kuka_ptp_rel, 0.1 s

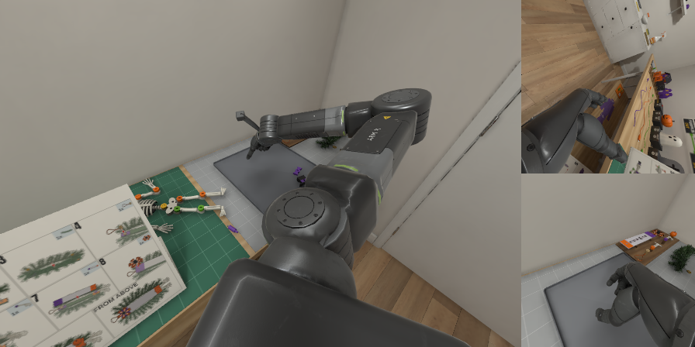R joints 69 117 -89 113 45 -49 116, 280 -662 110, 43 3 -90, 7 -100 0, 32, tips 15 14 125, 15 79 126, 7 44 74, -10 40 66, -21 39 59. L joints -19 33 38 111 21 -44 137, 403 608 103, 100 0 -6, 3 -82 57, 96, tips 15 12 123, 21 -106 124, 4 -106 125, -13 -107 122, -28 -104 102. Torso joints 318. Base. Head -69 41. Camera 29 -80 555, 25 -70 -66, -93 -36 2

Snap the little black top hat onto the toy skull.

R: PTP_REL {A1 0.22, A2 2.26, A3 -1.48, A4 1.58, A5 -1.35, A6 -1.46, A7 3.53}
R: GRIP(32.0)
